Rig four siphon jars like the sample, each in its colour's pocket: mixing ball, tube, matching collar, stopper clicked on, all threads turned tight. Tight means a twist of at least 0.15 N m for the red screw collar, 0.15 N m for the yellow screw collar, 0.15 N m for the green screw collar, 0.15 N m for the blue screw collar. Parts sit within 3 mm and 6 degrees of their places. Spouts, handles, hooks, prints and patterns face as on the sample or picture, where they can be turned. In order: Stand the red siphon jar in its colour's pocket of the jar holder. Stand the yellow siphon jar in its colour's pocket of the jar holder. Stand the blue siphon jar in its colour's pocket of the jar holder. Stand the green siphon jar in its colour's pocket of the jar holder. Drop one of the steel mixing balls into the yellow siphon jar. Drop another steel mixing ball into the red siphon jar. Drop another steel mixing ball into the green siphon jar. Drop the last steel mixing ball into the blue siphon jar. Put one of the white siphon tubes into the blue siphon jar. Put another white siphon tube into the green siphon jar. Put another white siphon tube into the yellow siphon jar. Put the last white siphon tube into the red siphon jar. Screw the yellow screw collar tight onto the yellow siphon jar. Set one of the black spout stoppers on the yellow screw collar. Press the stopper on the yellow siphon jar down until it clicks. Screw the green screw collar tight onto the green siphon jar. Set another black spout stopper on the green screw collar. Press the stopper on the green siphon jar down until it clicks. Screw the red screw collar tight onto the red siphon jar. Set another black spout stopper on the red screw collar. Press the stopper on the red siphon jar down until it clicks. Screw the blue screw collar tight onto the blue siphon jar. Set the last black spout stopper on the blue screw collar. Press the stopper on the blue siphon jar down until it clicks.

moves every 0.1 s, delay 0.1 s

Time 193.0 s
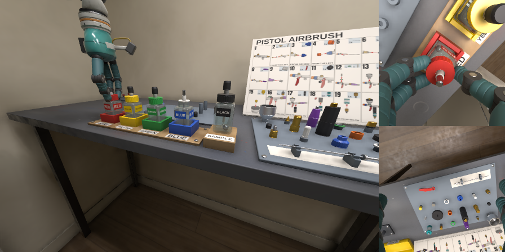C520 R564467265499600501418499557126t500425646i512574647m488574647e617424214 L449513343500600500508500400024t500521645i512478647m488481646e386454302 E534520

L502500499500528500500t500480491i500521492
L502500499500515500500
L502501499500506500500t500480491i500522492m500507498
Lt500480492m500505498
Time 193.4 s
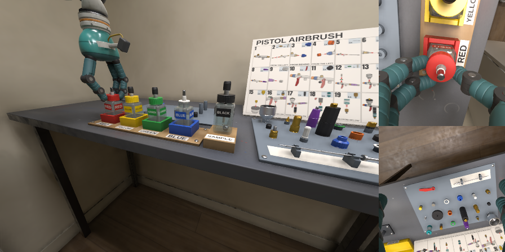C520 R564467265499600501418499557126t500425646i512574647m488574647e617424214 L449513343500600500466500406020t500519644i512478647m488487644e386455302 E534520

hold
hold
hold
hold
